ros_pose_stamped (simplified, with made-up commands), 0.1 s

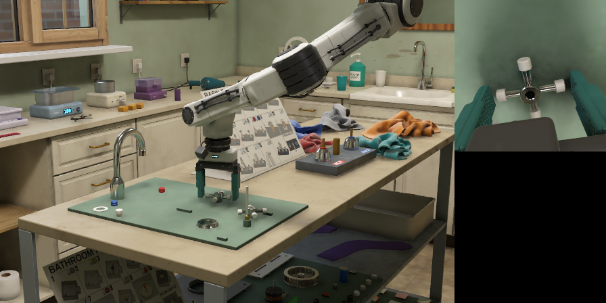R 758 109 32, 0 0 -100, -100 1 0, 85. Base. Camera 272 1689 529, 27 -94 -23, -96 -28 0
pose: {position: {x: 0.7579, y: 0.1094, z: 0.0315}, orientation: {x: 0.703, y: -0.711, z: 0.000, w: 0.001}}
gripper: {position: 0.0849}
base: {forward: 0.0000, left: 0.0000, turn_left: 0.000}

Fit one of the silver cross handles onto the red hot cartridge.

pose: {position: {x: 0.7581, y: 0.1095, z: 0.0263}, orientation: {x: 0.703, y: -0.711, z: 0.000, w: 0.001}}
